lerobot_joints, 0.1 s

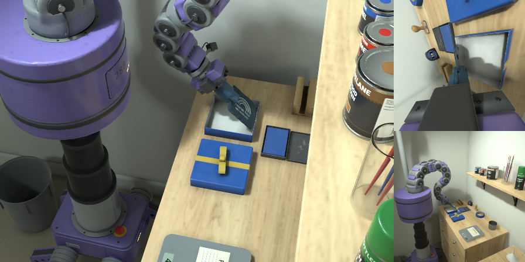R joints -34 27 25 36 -7 -30 72, 433 144 100, 71 1 -70, -70 -2 -71, 4. Torso joints 370. Camera 604 -936 1212, -16 63 -76, 97 25 0
{"j1.pos": -33.6, "j2.pos": 26.8, "j3.pos": 25.1, "j4.pos": 35.9, "j5.pos": -7.0, "j6.pos": -30.2, "j7.pos": 72.2, "grip.pos": 5, "t1.pos": 369.6}

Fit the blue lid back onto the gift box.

{"j1.pos": -35.8, "j2.pos": 27.6, "j3.pos": 26.1, "j4.pos": 35.2, "j5.pos": -8.1, "j6.pos": -30.0, "j7.pos": 73.4, "grip.pos": 0, "t1.pos": 369.6}
